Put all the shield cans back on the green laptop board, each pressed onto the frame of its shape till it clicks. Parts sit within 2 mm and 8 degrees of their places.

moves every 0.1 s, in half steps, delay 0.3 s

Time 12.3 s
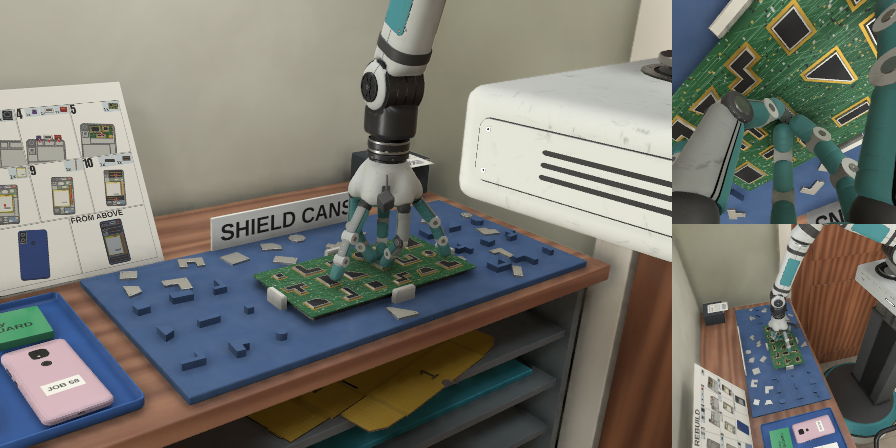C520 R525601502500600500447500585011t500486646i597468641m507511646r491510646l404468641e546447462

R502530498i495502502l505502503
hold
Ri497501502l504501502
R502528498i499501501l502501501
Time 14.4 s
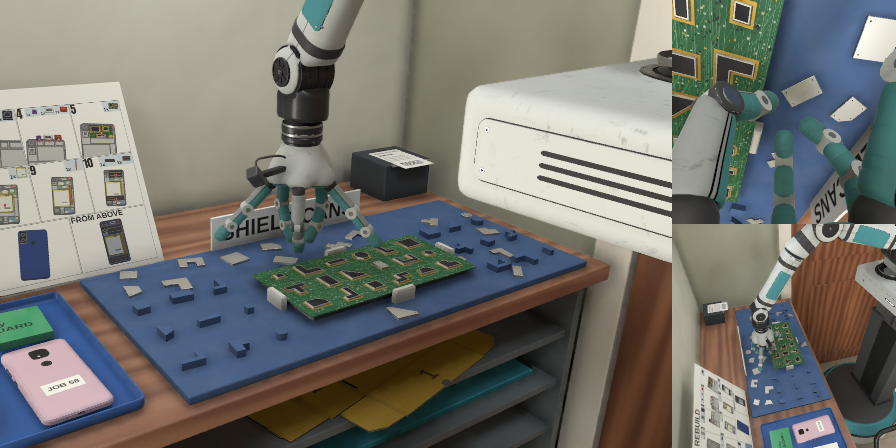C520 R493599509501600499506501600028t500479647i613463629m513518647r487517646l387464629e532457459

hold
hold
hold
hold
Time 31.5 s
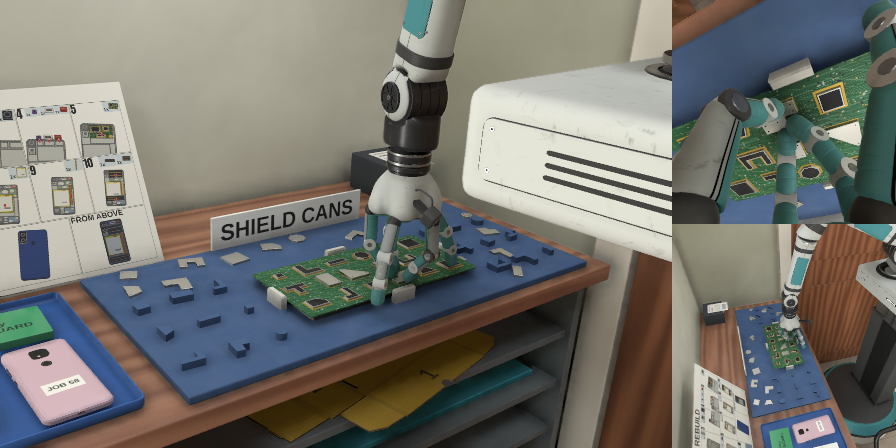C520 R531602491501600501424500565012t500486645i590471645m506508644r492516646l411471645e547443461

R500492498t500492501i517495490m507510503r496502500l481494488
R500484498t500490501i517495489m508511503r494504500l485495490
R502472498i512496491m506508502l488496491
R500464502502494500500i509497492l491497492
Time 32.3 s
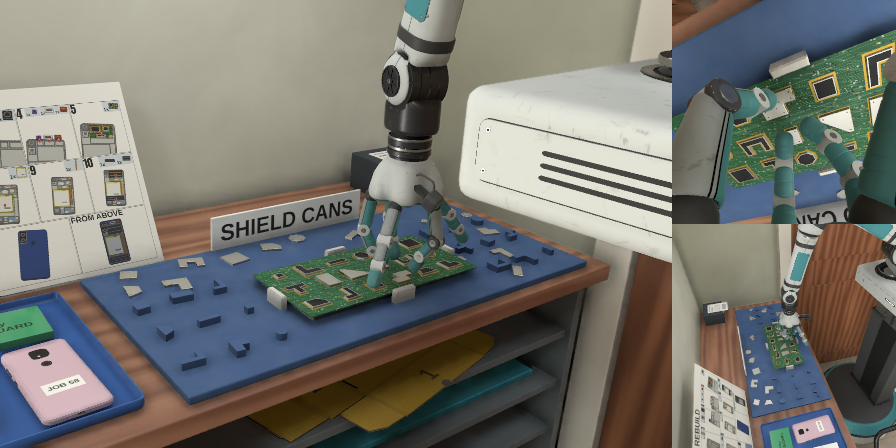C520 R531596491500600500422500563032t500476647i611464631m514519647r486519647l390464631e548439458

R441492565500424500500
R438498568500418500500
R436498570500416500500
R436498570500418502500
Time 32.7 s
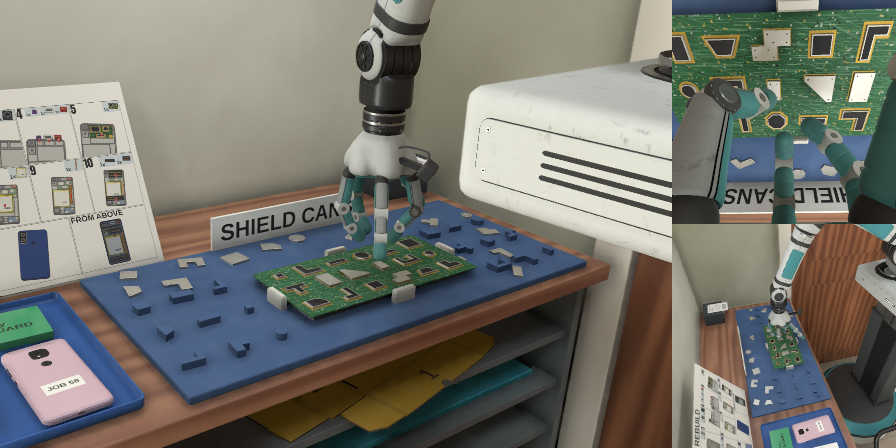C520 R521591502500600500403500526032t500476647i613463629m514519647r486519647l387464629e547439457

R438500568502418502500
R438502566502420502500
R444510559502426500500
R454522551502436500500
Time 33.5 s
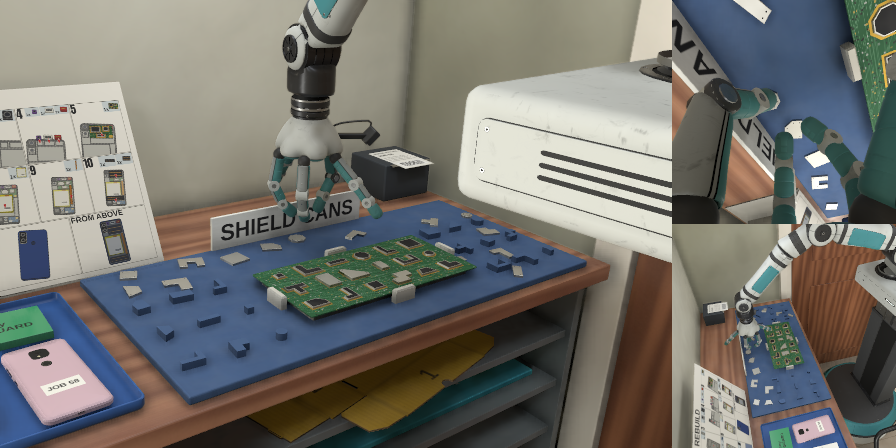C520 R496594530500600500435500424032t500476647i613463629m514519647r486519647l387464629e537462464

R500516500502498500500
hold
hold
hold
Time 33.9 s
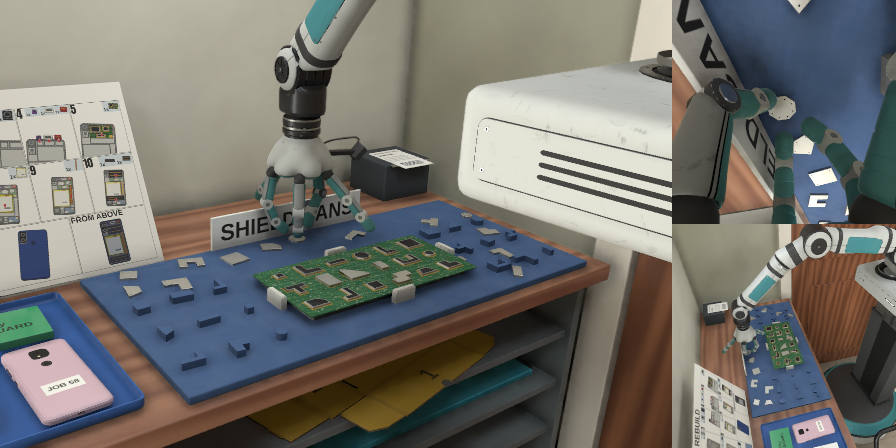C520 R493602532500600500443500418032t500476647i613463629m514519647r486519647l387464629e535473466

R502508498
R502516498
R503512497500502500500
hold
hold
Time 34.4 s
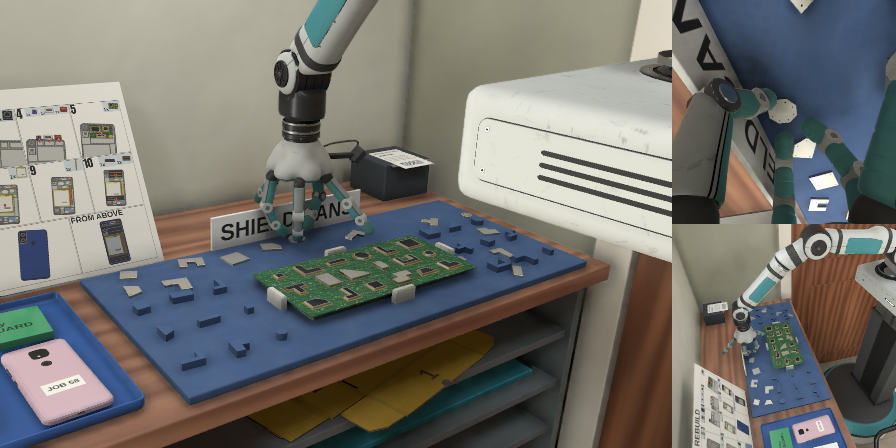C520 R493604532500600500443500418032t500476647i613463629m514519647r486519647l387464629e535474466

hold
R502500500t500502500m499498500r501499500
Rt500505500m497496500r503496500
Rt500505500m497496500
R500498498t500505500m497495500r503496500
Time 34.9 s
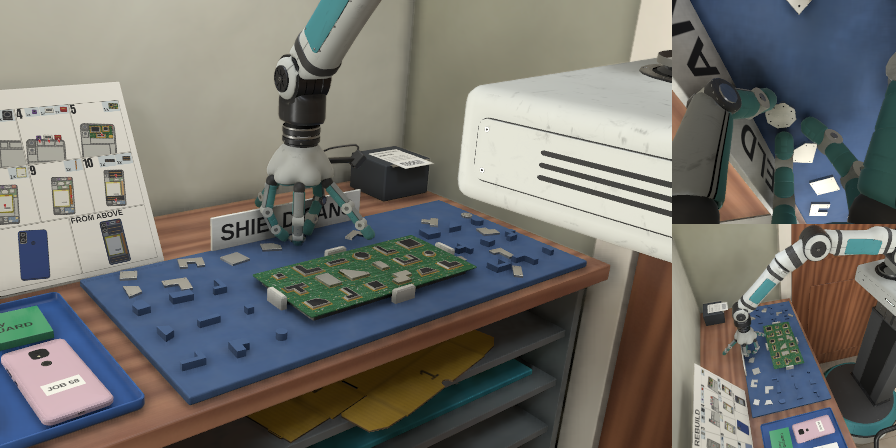C520 R493605532500600500443500418032t500476647i613463629m514519647r486519647l387464629e535475467

Rt500505500m497495500r503496500
Rt500501500m498498500r502497500
Rt500503498i499501501m498498498r502497498l501500501
Rt500505497i495502505m497497497r503496497l505502505
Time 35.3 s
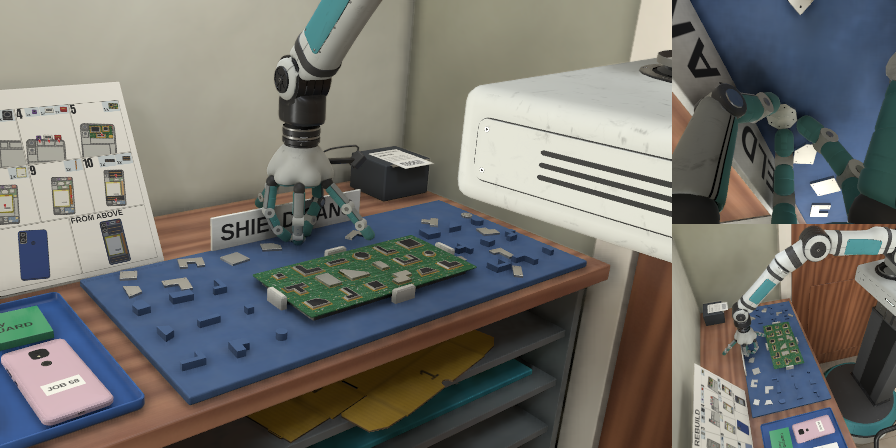C520 R493605532500600500443500418023t500481647i613463629m512516647r489516647l387464629e535476467

Rt500505497i494502505l506502505
R502498498t500505498i494502505m497496498r502496498l506502505
R502486498t500505498i494502505r503496498l506502505
R502468498i494502505l506502505
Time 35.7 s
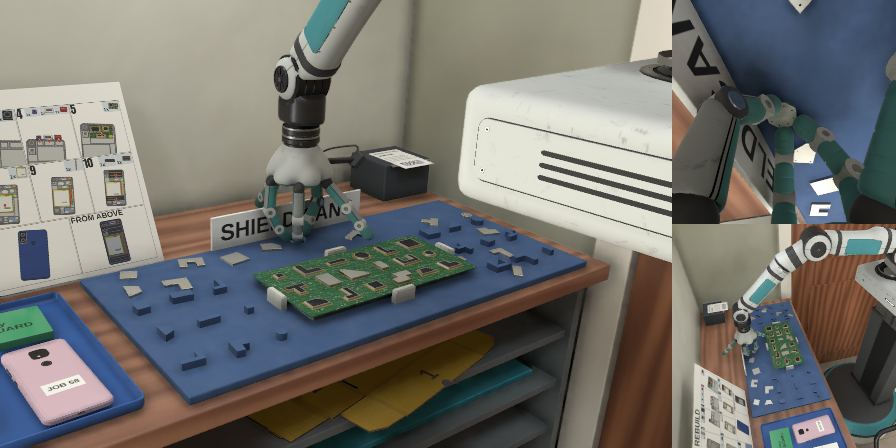C520 R493605532500600500443500418016t500484646i612464630m509513646r491513646l388464630e535476467

R507448495500498500500i494502505l506502505
R515438487i494502504l506502504
R535432473500496500500l505501503
R555438455500492500500
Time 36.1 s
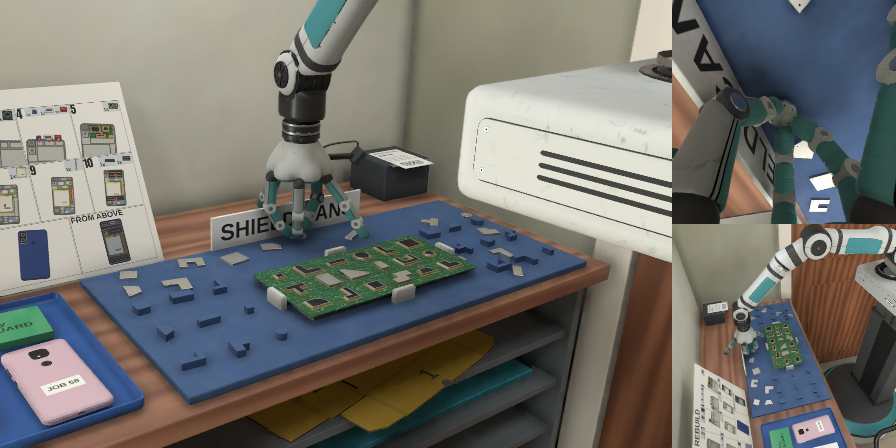C520 R493602532500600500443500418015t500485646i605466636m509512646r491513646l395466636e535473466

R573460438500488500500i496501502l504501503
R583486430498486500500i495502503l505502503
R578512435498488500500i495502503l503501502
R565528445498490500500i495501502l499500499
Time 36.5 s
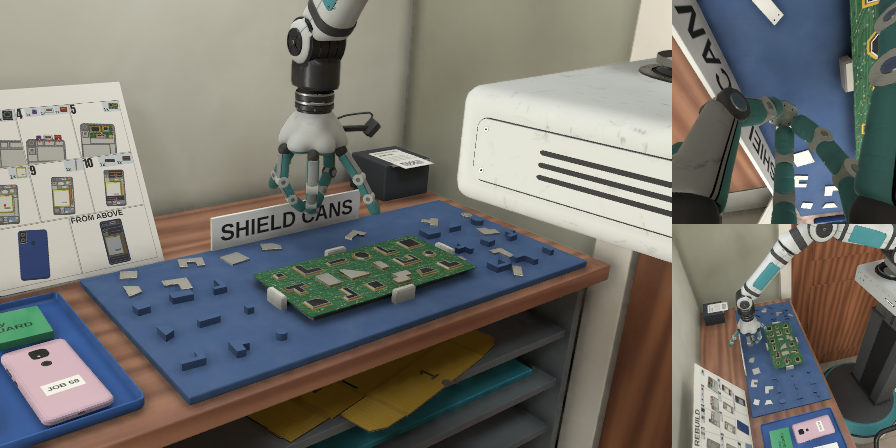C520 R500589527500600501446500416015t500485646i598468641m509512646r491513646l402468641e539456463

R547540461l500500499
R527546477500496500500i497501501
R513542488i498501501l503501501
R505530495i498501501l505502502
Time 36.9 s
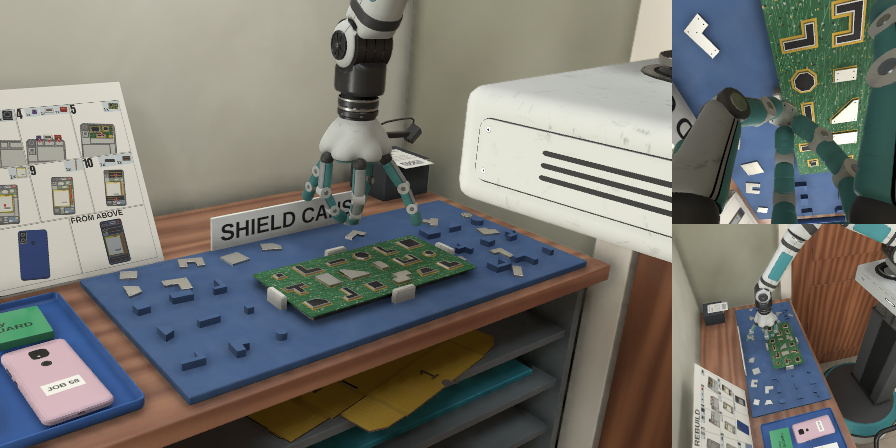C520 R514589514500600500453500412015t500485646i594470643m509512646r491513646l406469643e545445461

R504514499
R502502500
hold
hold
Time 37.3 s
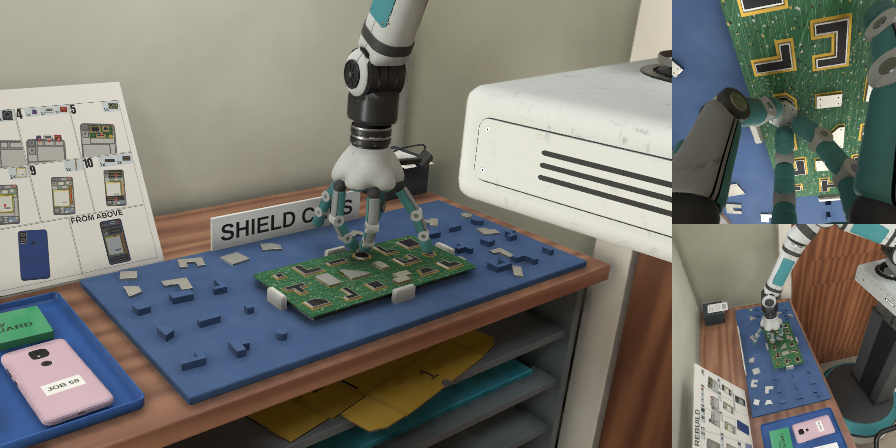C520 R519599510500600500455500411015t500485646i590471645m509512646r491513646l407470643e545449463

hold
R500500498500504500500
R500502498500506500500
R500504498500506500500
R502508498
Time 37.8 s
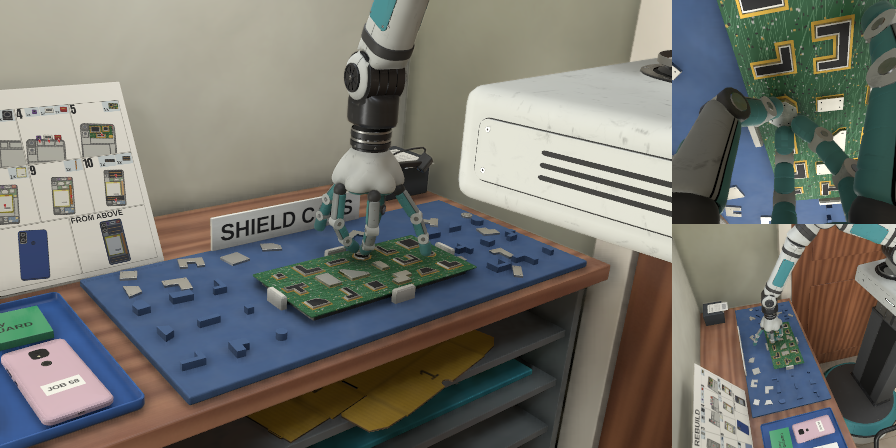C520 R519600510500600500455500411015t500485646i589471645m509512646r491513646l410471644e545450463

R502514498
R502518498
R502524498
R502530498
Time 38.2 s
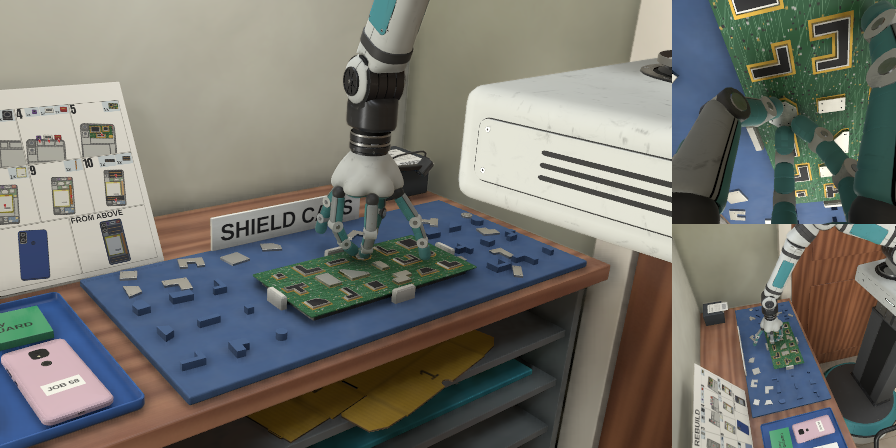C520 R519601510500600500452500412015t500485646i589471645m509512646r491513646l410471644e544451463

R502530498
hold
hold
R503514497t500503499i502499499m498497499r502496499l498499500
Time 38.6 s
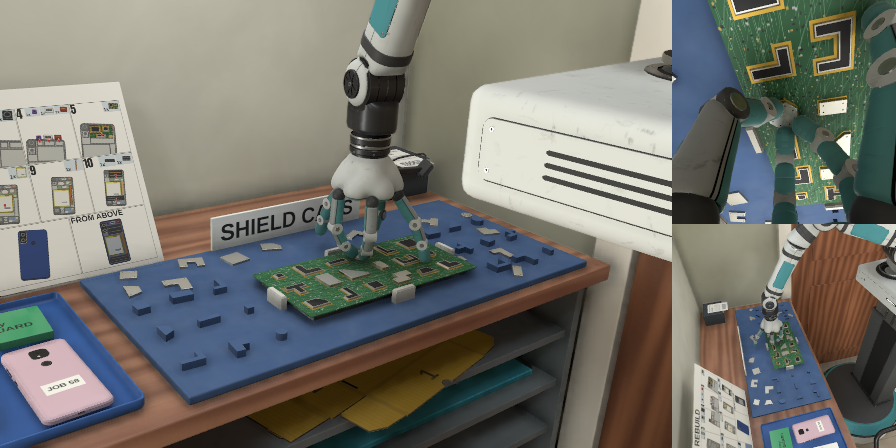C520 R519602510499600501452500412015t500485645i589471645m509513645r491514646l410471644e544452464

R503500497t500499500i511497494m500499500r499499500l489496494
R502492498t500495501i518494489m503504501r497502501l486495492
R502484498t500494501i517495489m504505501r496504501l482494487
R506476499500504500500t500494501i512496491l486495490
R511476498500510500500t500497501i509497493l490497492
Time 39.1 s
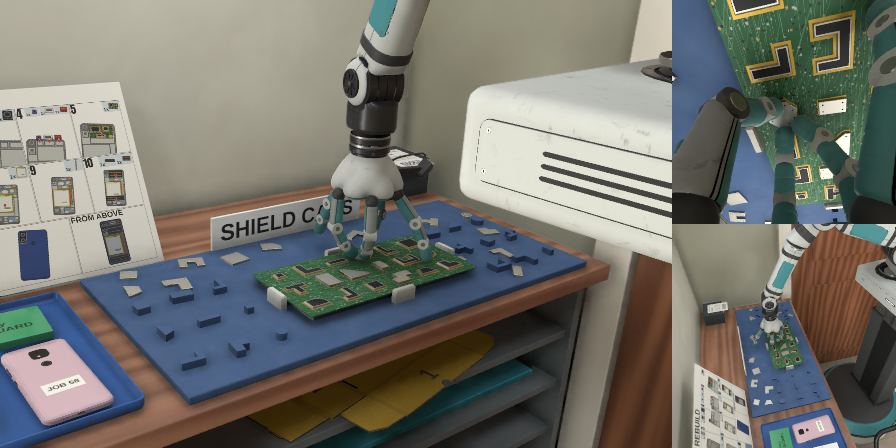C520 R519602510500600500452500412015t500485645i595469642m509512645r491514646l405469642e544452464

R518484502500526500500
R525492506500544500500
R536498506500562500500
R541500507500574500500
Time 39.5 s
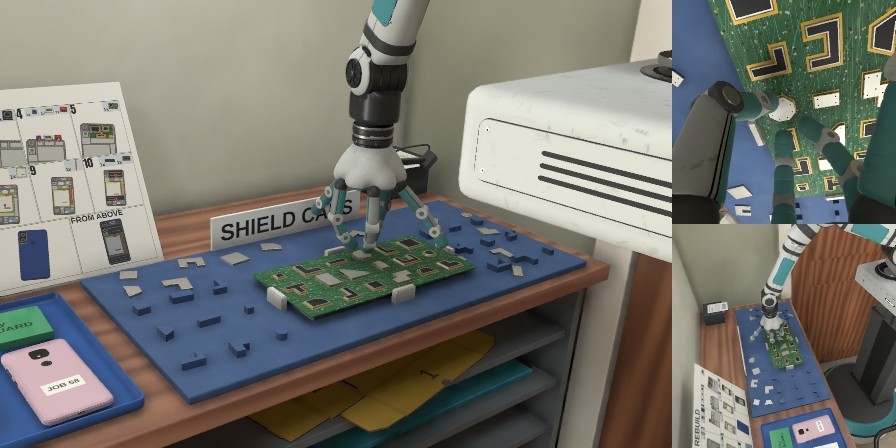C520 R520598510500600500447500415027t500479647i611464631m513517646r487517647l388464630e545448463

R547498508500582500500
R549498509500586500500
R551498509500588500500
R551498509500590500500
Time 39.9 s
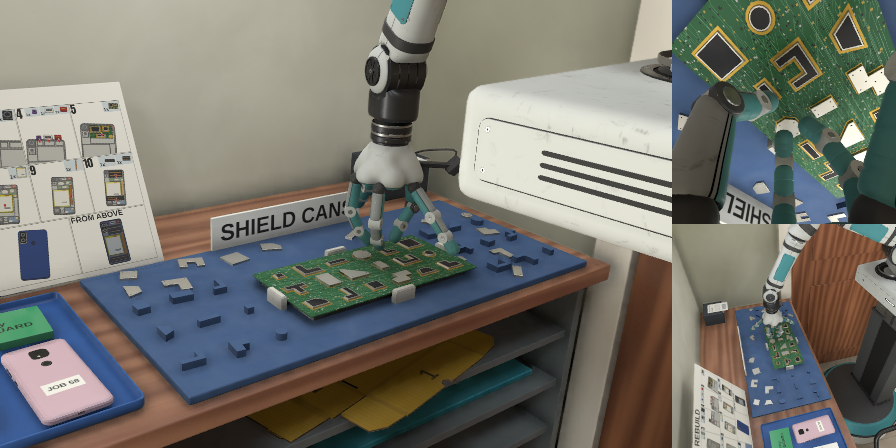C520 R527597512500600500414500449027t500478647i613463629m513517647r487517647l387463629e549447464

R549498511500590500500
R549498511500590498500
R551500509500590498500
R551500509500588500500
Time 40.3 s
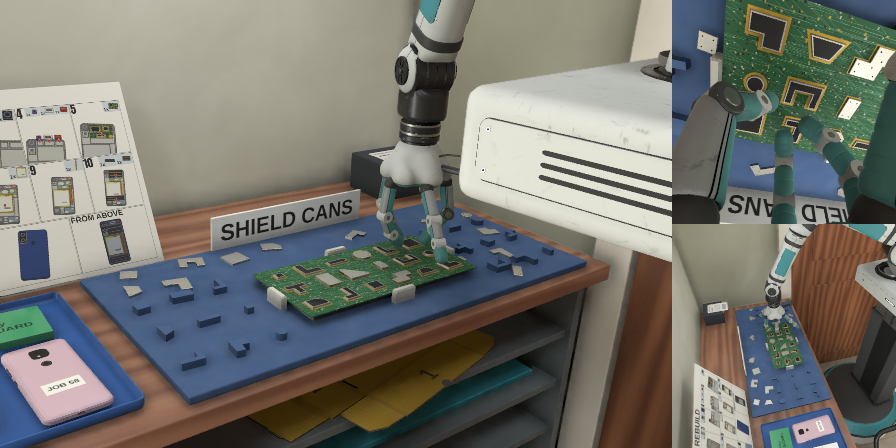C520 R538597514499600500401499513027t500478647i613463629m513517647r487517647l387463629e555446466

R549498509500588500500
R547498508500586500500
R543500507500578500500
R540500505500570500500
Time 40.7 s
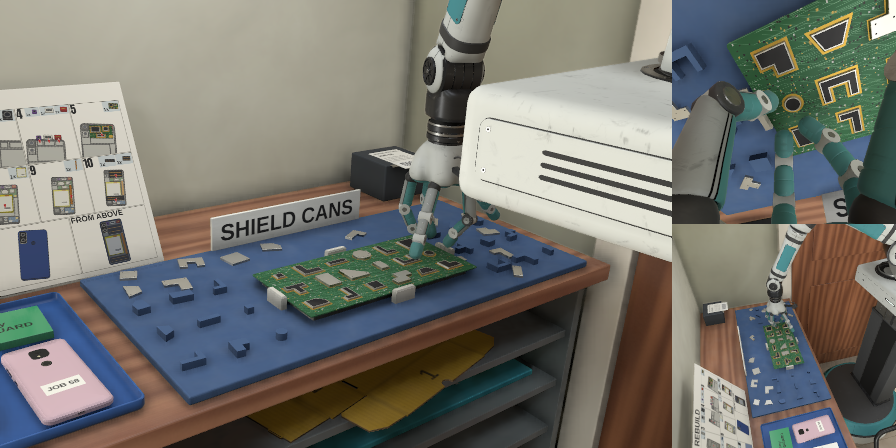C520 R549597517500600500429500571027t500478647i613463629m513517647r487517647l387463629e561446468

R532502505500556500500
R524508503500542500500
R512516501500522500500
R504520499
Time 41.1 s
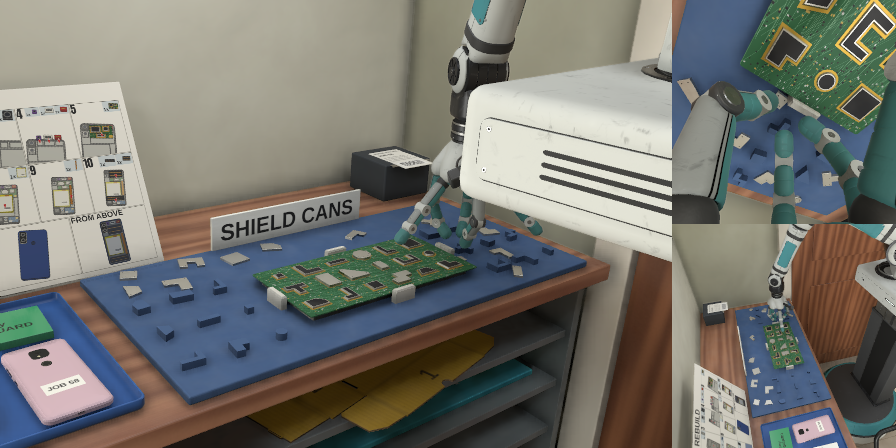C520 R557597518500600500477500597027t500478647i613463629m513517647r487517647l387463629e567446469

R500514498
hold
hold
hold
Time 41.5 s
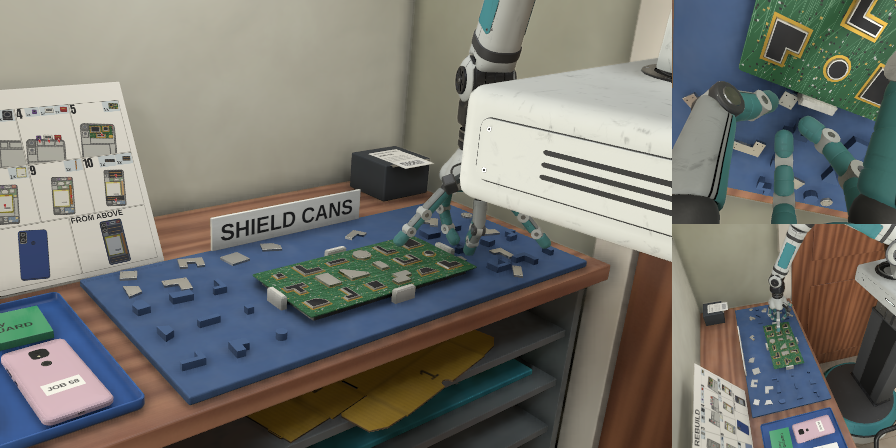C520 R560601519500600500491500600027t500478647i613463629m513517647r487517647l387463629e568448471

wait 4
R498502498t500504500m498497500r502497500
R498508498t500506500m497496500r503495500
R500514498r503495500
R500516498t500502499m499499499r501498499
R500512498t500502499i498500501m499499499r501499499l501500501
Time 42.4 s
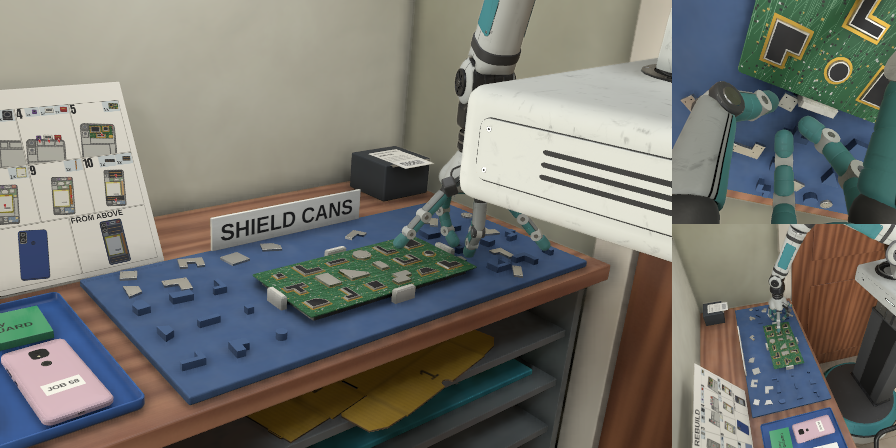C520 R559602519500600500491500600026t500479647i613463629m513517647r487517647l387463629e568449471

Ri500500499l500500499
Ri499500501r501499500l501500501
Ri499500501
Rt500500501i501500500m500500501l498499498
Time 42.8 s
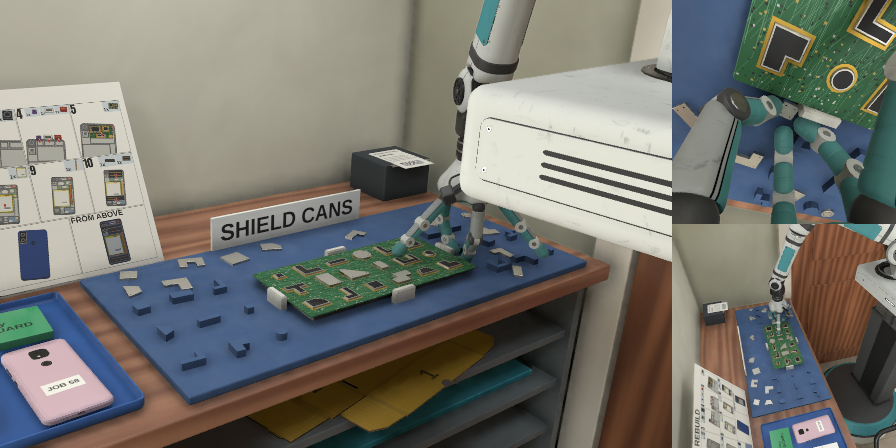C520 R559605519500600500491500600017t500484646i612463630m510514646r490513646l387463629e568452472

Rt500503501m498498501r502497500
R500500498t500504500m498497500r503496500
Rt500505500m497496500l499500499
Rt500505500m497496500r503496500
Rt500499500m500499500r503496500
